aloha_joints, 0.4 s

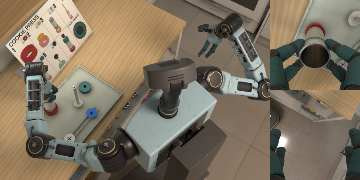R joints -48 41 88 142 -90 106 -132, 253 -446 258, 41 1 -91, 66 -70 29, 112, tips 19 -66 131, 19 66 131, -19 66 131, -19 -66 131. L joints 66 39 -59 82 69 -102 77, 543 238 141, 1 0 -100, -75 -66 0, 31, tips 19 23 129, 19 -24 130, -19 -23 130, -19 22 130. Torso joints 778. Base. Camera -287 457 1584, 36 -33 -87, -65 -76 1
[1.150, 0.689, -1.023, 1.434, 1.207, -1.775, 1.343, 0.28, 0.019, 0.023, 0.129, 0.019, -0.024, 0.130, -0.019, -0.023, 0.130, -0.019, 0.022, 0.130, -0.839, 0.718, 1.541, 2.485, -1.562, 1.858, -2.302, 1.00, 0.019, -0.066, 0.131, 0.019, 0.066, 0.131, -0.019, 0.066, 0.131, -0.019, -0.066, 0.131, 0.778, 0.000, 0.000, 0.000]

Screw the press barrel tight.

[1.129, 0.682, -1.032, 1.413, 1.196, -1.748, 1.330, 0.15, 0.018, -0.005, 0.116, 0.020, 0.020, 0.103, -0.018, 0.020, 0.104, -0.018, -0.020, 0.104, -0.840, 0.731, 1.537, 2.483, -1.563, 1.856, -2.293, 1.00, 0.019, -0.066, 0.131, 0.019, 0.066, 0.131, -0.019, 0.066, 0.131, -0.019, -0.066, 0.131, 0.777, 0.000, 0.000, 0.000]
